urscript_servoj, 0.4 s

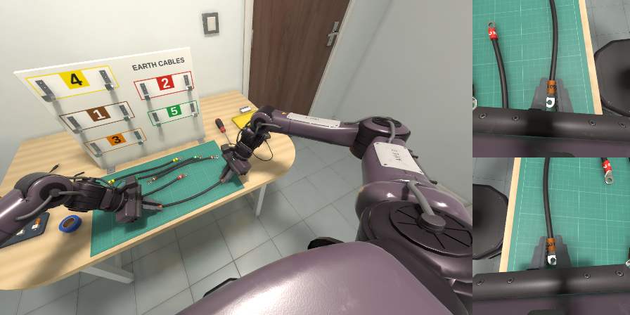R joints 69 59 -80 96 -62 16 -153, 489 -174 17, 2 57 -82, 99 13 11, 11. L joints 67 47 -78 96 -62 9 -146, 489 79 16, -1 -58 -82, -98 16 -10, 11. Torso joints 619. Base. Camera 123 -37 566, 60 -31 -74, -46 -89 0
servoj([1.1993, 1.0254, -1.3922, 1.6702, -1.0849, 0.2808, -2.6757]) # right
rq_move(230) # right
servoj([1.1771, 0.8198, -1.3645, 1.6699, -1.0749, 0.1654, -2.5409]) # left
rq_move(230) # left
set_torso([0.619])
set_base([0.000, 0.000, 0.0000])

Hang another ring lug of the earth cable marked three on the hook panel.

servoj([1.2175, 1.0569, -1.3477, 1.7736, -1.0507, 0.2166, -2.6155]) # right
rq_move(254) # right
servoj([1.2007, 0.8995, -1.3254, 1.7636, -1.0584, 0.1321, -2.5329]) # left
rq_move(254) # left
